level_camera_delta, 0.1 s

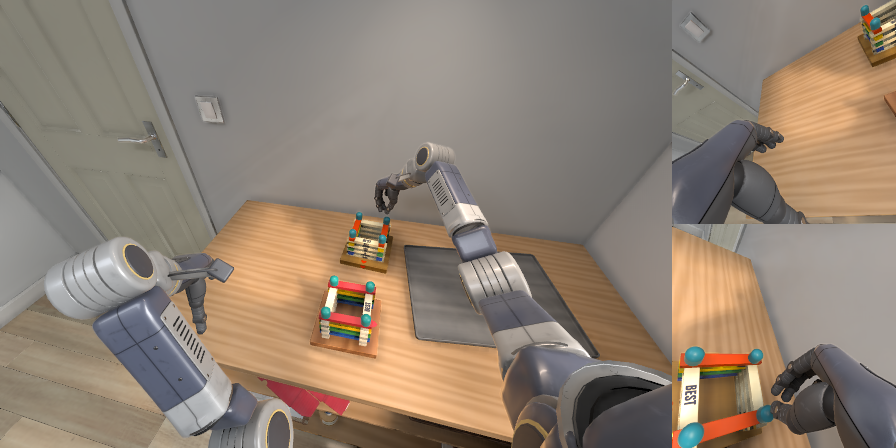R 152 472 646, 0 100 1, -58 -1 82, 4, tips 15 37 124, 24 56 126, 6 56 125, -10 40 66, -21 39 60. L -243 422 288, 0 100 0, 13 0 -99, 96, tips 15 12 123, 21 -106 124, 4 -106 125, -13 -107 122, -28 -104 102. Base. Camera 627, 0 64 77, 100 0 0

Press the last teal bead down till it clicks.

R510512497499500500499t500500500i500500500m500500500l500500500 L499501501500500500500 B500500500
